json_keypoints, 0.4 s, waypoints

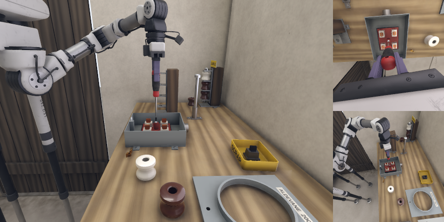R 681 35 243, -1 0 -100, 17 -99 0, 31. Base. Camera 706 -598 330, 2 94 -33, 100 -2 1
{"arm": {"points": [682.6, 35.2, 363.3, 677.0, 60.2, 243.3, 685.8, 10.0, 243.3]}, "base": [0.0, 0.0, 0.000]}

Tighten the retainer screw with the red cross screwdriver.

{"arm": {"points": [681.7, 34.7, 362.9, 664.1, 47.4, 243.0, 697.3, 22.5, 242.7]}}
